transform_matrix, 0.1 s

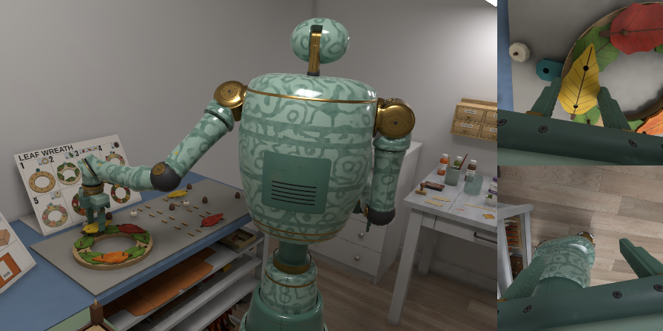R 362 -196 789, 0 0 -100, 0 -100 0, 110. L -103 666 865, 0 0 -100, -38 -93 0, 54. Base. Camera -1131 -106 1530, 92 22 -33, 25 -97 6
right matrix: 1.000 0.000 0.000 0.362 0.000 -1.000 0.000 -0.196 0.000 0.000 -1.000 0.789; gripper: 0.110
left matrix: 0.925 -0.379 -0.004 -0.103 -0.379 -0.925 -0.003 0.666 -0.002 0.004 -1.000 0.865; gripper: 0.054
base: 0.000 0.000 0.000

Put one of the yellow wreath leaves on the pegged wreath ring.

left matrix: 0.925 -0.380 -0.004 -0.103 -0.380 -0.925 -0.003 0.666 -0.002 0.004 -1.000 0.864; gripper: 0.044
